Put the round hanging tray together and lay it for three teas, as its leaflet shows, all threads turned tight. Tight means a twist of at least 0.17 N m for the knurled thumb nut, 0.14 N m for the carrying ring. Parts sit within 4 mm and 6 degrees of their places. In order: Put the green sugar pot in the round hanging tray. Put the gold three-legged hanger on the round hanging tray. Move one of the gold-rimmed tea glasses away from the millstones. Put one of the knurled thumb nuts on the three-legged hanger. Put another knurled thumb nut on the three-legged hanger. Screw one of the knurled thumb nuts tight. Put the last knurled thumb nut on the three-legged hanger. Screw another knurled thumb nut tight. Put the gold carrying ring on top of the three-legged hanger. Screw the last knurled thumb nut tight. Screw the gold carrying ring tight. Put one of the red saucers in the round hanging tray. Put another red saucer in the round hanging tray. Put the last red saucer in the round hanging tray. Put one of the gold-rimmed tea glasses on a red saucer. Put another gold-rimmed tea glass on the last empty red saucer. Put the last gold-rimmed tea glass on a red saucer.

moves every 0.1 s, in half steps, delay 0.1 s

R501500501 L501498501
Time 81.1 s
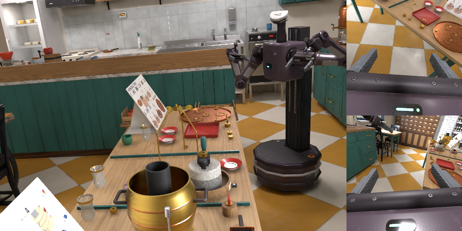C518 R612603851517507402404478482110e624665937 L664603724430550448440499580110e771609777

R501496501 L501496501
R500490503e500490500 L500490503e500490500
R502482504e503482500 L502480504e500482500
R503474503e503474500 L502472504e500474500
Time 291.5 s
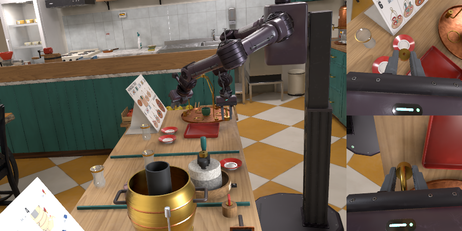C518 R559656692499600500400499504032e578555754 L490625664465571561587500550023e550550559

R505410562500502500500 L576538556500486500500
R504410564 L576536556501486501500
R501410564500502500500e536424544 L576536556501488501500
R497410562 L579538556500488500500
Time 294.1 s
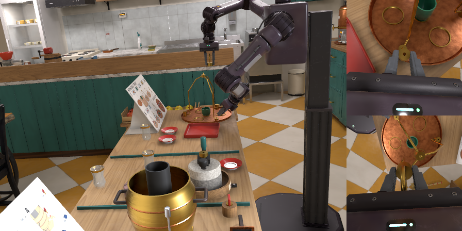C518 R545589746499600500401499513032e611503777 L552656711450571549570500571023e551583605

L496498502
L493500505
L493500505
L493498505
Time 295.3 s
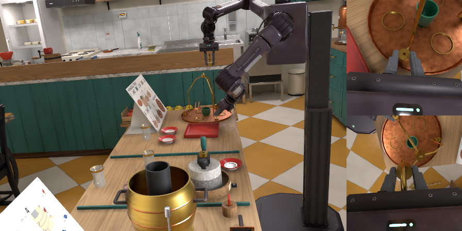C518 R545589746499600500401499513032e611503777 L547657715450571549570500571023e552584607

L501508499
L501508499
L503510497
L503508497
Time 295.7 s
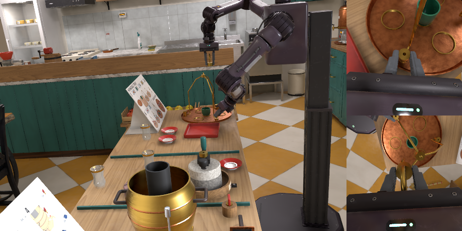C518 R545589746499600500401499513032e611503777 L547659715450571549570500571023e552585608

hold
hold
L500504497500504500500
L501504499501526499500
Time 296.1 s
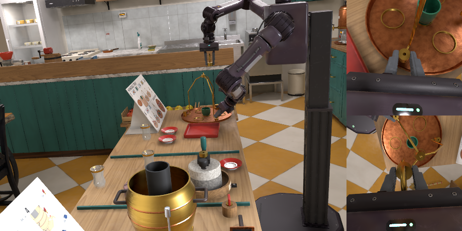C518 R545589746499600500401499513032e611503777 L547660715450571550570500571023e553585608

L501504499501550499500
L501504499500574500500
L501504499500590500500
L501504499500598500500
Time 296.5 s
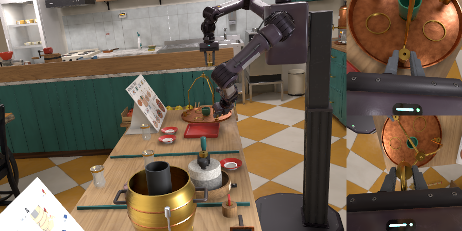C518 R545589746499600500401499513032e611503777 L547660715476570567594499534023e547578602

L503504497499598501500
L503504497497596503500
L503504494497594503500
L503504494499580501500
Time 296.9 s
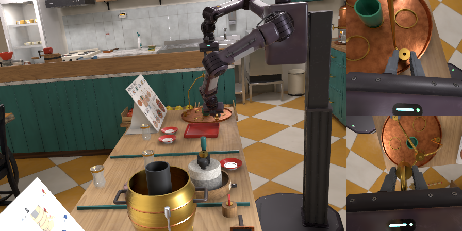C518 R545589746499600500401499513032e611503777 L548660715529570566592499461023e539565607

R503496497 L500504494500562503510
L500504494500534503507
hold
hold
